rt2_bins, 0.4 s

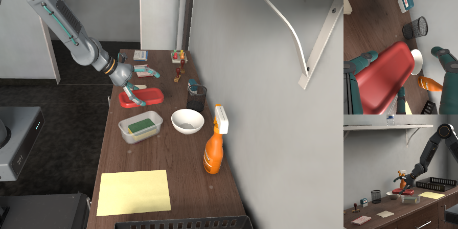R 591 175 143, 73 14 -67, 54 -73 43, 116, tips 0 -59 146, 64 37 147, -56 33 146. Camera 596 -636 657, 10 78 -61, 99 -9 6

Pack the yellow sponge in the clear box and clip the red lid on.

0 124 97 130 120 123 153 73 128 128 128 128 128 128 128 128 128
